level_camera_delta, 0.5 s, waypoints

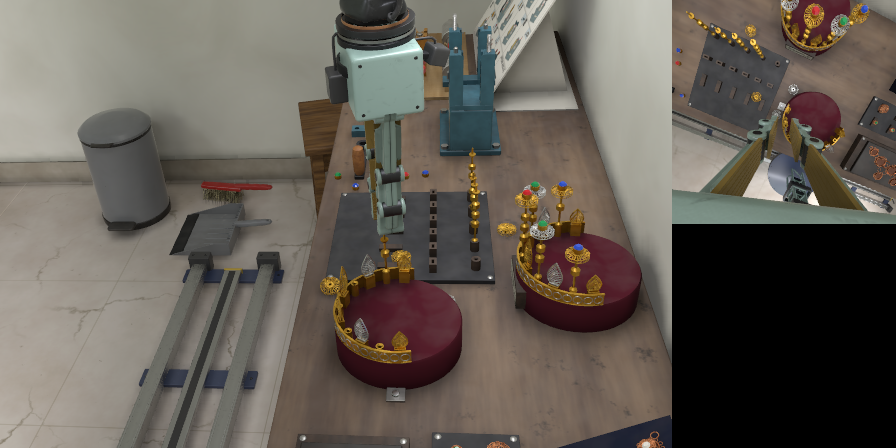R 22 566 841, 1 100 1, 17 0 -99, 25. Camera 730, -5 57 82, 100 8 0

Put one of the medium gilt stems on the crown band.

R564480570499430501500
